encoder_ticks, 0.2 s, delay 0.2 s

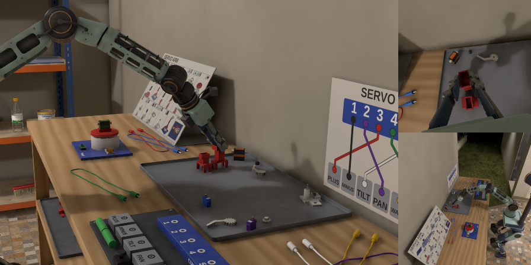R joints 0 51 -18 73 55 31 120, 798 -77 87, 60 12 -79, 20 -98 0, 26. Torso joints 287. Base. Camera 91 -1502 540, 39 88 -25, 91 -40 1
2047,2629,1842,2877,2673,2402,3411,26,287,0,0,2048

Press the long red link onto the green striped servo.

2016,2573,1784,2860,2619,2478,3490,0,287,0,0,2048
